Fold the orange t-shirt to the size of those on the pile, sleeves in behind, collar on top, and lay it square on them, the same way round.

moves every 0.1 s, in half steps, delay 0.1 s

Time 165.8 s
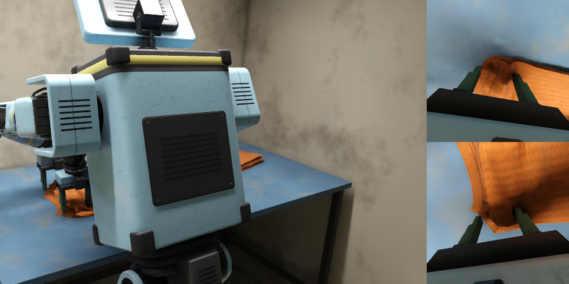C515 R401655575500600508577495563077e458598621 L371653613500600508577495563076e348577538

R492502493499500498500
L499502498
hold
hold
hold
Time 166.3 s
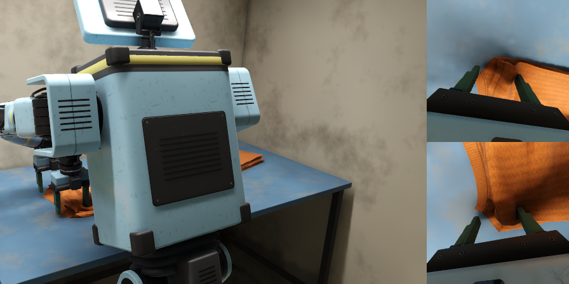C515 R399655573502600506577494563078e456598619 L369654612503600507577494563076e347578537

R507502505500500500492 L506502503500500500494
R512502509501500497488 L513502506500500500490
R513504511504500495500 L515504510502500496500
R509508508505500493500 L512506509505500493500
R505510504505502493500 L506512506505500493500
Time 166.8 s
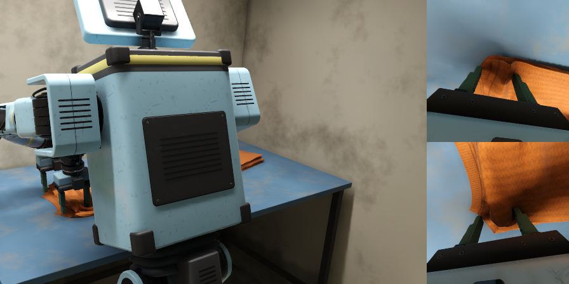C515 R401655575504600508577491563066e457598620 L372654613504600508577492563066e348578538

R501512502 L501514502504500495500
R501512502502500499500 L502512499
R503510501 L502510499502500499497
R502508499500500500497
R500506500
